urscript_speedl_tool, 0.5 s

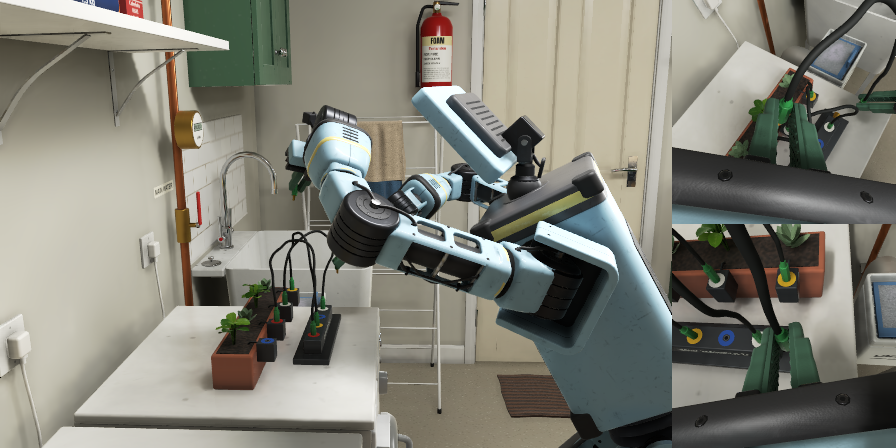R -4 442 1546, -77 63 -10, -15 -3 99, 11. L -91 217 1384, -42 65 63, 91 26 33, 11. Base. Camera 1447, 0 22 98, 100 2 0

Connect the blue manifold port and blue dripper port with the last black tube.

speedl(in_tool([-0.024, -0.138, 0.013, -0.17, 0.04, 0.20]), a=5) # right
rq_move(255) # right
speedl(in_tool([-0.258, -0.017, 0.061, 0.29, 0.19, -0.55]), a=5) # left
rq_move(254) # left
set_base([0.000, 0.000, 0.000])
